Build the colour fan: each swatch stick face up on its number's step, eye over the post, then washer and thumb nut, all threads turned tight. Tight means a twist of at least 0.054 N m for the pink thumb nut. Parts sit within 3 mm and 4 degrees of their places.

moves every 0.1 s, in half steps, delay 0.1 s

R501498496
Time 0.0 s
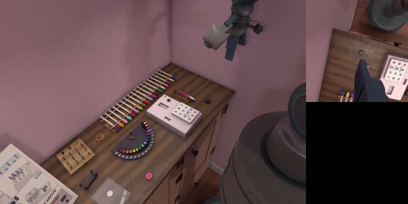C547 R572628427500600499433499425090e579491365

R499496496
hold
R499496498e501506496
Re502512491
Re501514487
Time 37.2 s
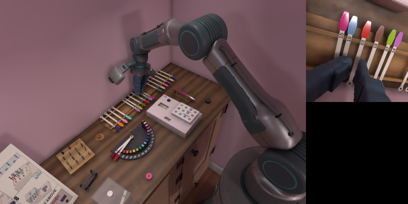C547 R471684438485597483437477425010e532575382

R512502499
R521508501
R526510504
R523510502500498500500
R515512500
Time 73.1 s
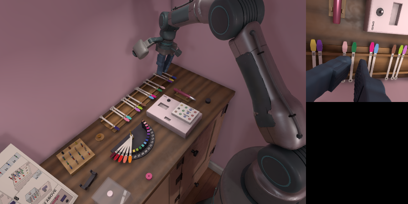C547 R501664454481597485427476436011e551561382

R518552601501480498500
R513566579501484498500
R507568552502488499500
R502560531502494499500
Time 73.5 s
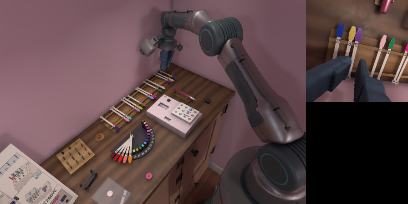C547 R505676475485597482436477427011e550586399

R499540513502498499500
R499524502
R499510498
R501502496
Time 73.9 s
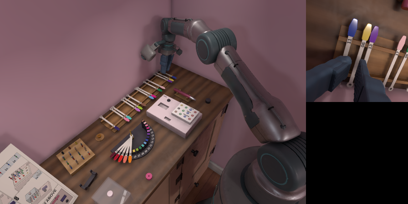C547 R505684478486597482438477425011e549597403

hold
hold
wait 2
R498496494
hold
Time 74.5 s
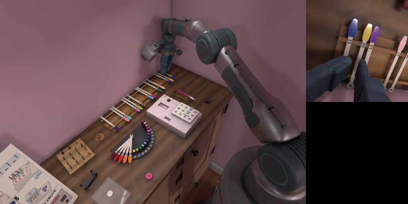C547 R505684478486597482438477425011e549597403

hold
hold
R505502480500498500500
R508508467
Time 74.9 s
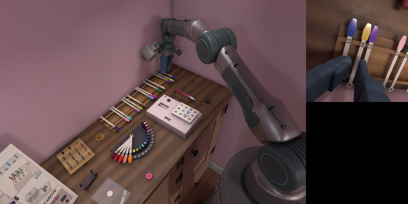C547 R505684477486597482438477425011e549596403

R510508460502496499500
R511510464
R506510476500498500500
R501512489
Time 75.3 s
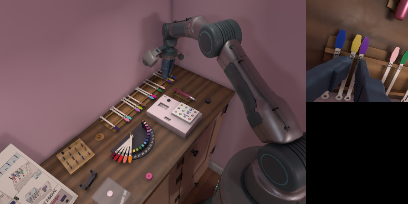C547 R507687470486598483439478424011e549588400

hold
R499502496
R497500488
R493500481500502500500
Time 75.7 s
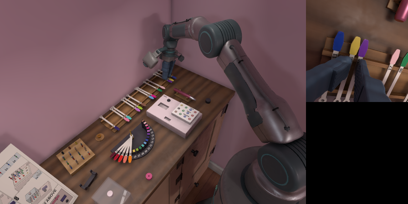C547 R507688470486597482440477424011e549588400

R490500476
R490500476500502500500
R490500476500502500500
R490500478
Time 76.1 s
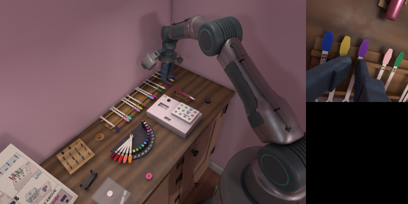C547 R505688466486597483439478424011e548585398

R494500485500502500500
R498498492
R501492496
R502486499
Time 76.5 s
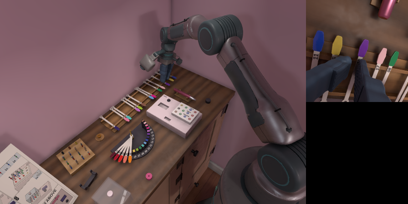C547 R504688464486597483438478425011e548583397

R510486514
R522492529
R529498540
R527500539
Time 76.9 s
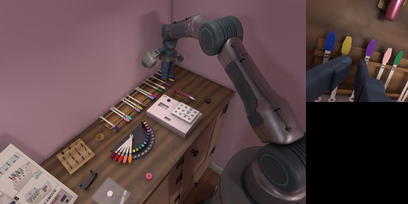C547 R507686468486597482438477425011e549584398

R514504523
R506510507
hold
R500500494
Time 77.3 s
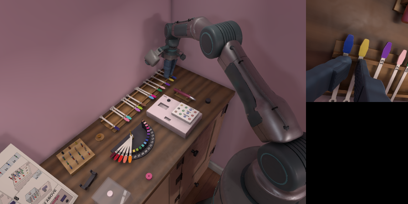C547 R509688473486597482438477425011e551590401

R499500488
R497500482
R495500481
R495500481
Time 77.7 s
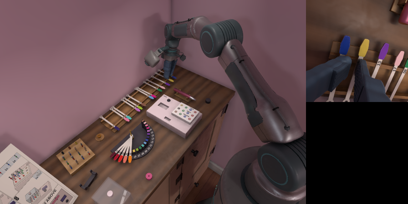C547 R509688471486597483438477425011e551588401

hold
R500498492
R501492496
R498484501
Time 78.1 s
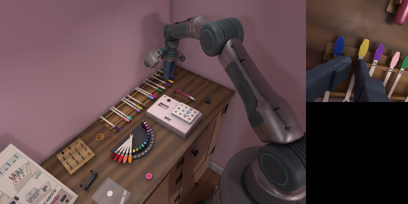C547 R508688470486597482438477425011e550586400

R480476518
R465474532
R470484527
hold
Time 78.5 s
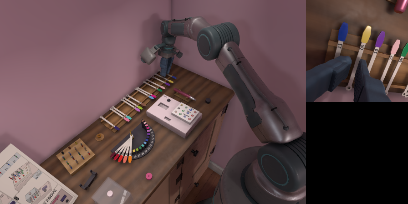C547 R504684474486597482438477425011e549591401

hold
hold
R494506485
R488514476
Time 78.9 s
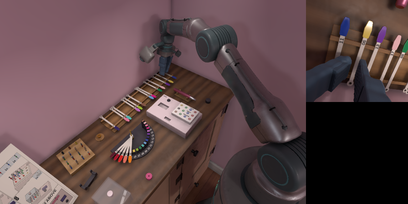C547 R503684475486597483438477425011e548593402

R488518478
R496518491502502501500
R501518496
R501516498
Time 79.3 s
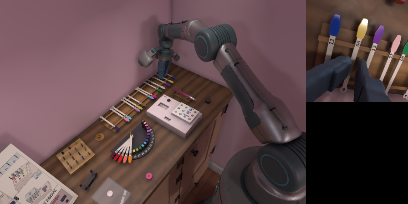C547 R501688472485597483437478425011e547592401

R501516496
R499514498
R499508498
hold
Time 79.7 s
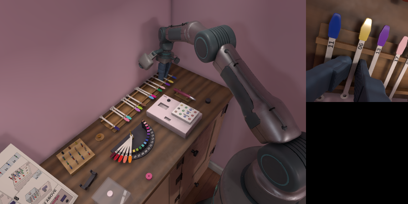C547 R501691472485597483437478425011e547593401

hold
hold
hold
R501502498500500500496
hold
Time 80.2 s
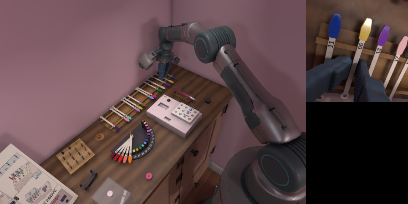C547 R501691472485597483437478425011e546594401

hold
hold
hold
R501502496500500500497
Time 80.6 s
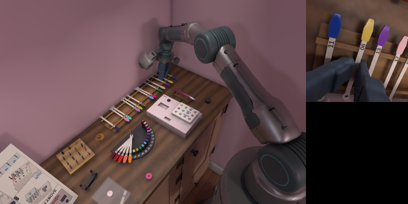C547 R501691472485597483437477426007e546594401

hold
hold
R501488496
R501472496
